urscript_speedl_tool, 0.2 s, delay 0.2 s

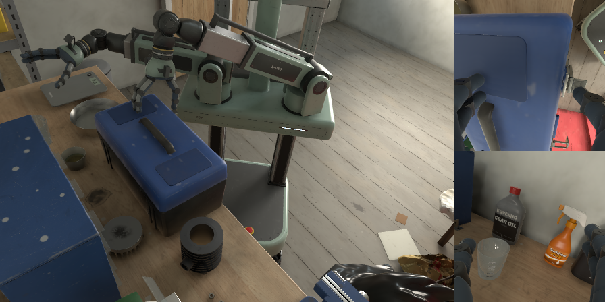R -567 629 1008, -55 7 -83, -80 -33 50, 126, tips 0 -75 146, 12 74 147, -12 74 147. L -179 645 866, -14 94 -31, 79 30 54, 106, tips 0 62 145, 12 -61 146, -12 -61 146. Camera 1708, 4 69 72, 100 -6 0

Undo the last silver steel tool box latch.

speedl(in_tool([0.001, -0.001, -0.001, 0.00, 0.00, 0.00]), a=5) # right
rq_move(0) # right
set_thumb([0.000, 0.000, 0.000]) # right
set_index([0.000, 0.000, 0.000]) # right
set_middle([0.000, 0.000, 0.000]) # right
speedl(in_tool([0.004, 0.011, 0.004, 0.00, 0.02, 0.00]), a=5) # left
rq_move(23) # left
set_thumb([0.000, 0.019, -0.001]) # left
set_index([0.000, -0.011, 0.000]) # left
set_middle([0.000, -0.010, 0.000]) # left
